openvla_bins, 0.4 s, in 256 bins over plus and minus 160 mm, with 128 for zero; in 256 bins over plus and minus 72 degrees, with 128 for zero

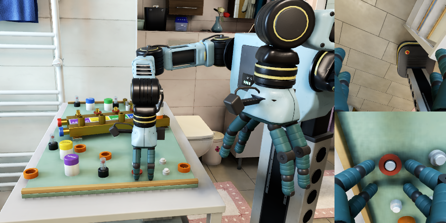R -64 159 807, -4 95 31, -5 -31 95, 37, tips 19 -27 131, 19 26 131, -19 26 131, -19 -26 131. L 153 86 482, -4 95 31, -54 -28 80, 112, tips 19 66 131, 19 -66 131, -19 -66 131, -19 66 131. Base. Camera 432, 4 -95 -31

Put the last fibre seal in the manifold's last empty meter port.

127 128 129 128 128 128 85 128 128 128 128 128 128 128 128 128 128 128 128 128 128 128 128 128 128 255 128 128 128 128 128 128 128 128 128 128 128 128 128 128 128
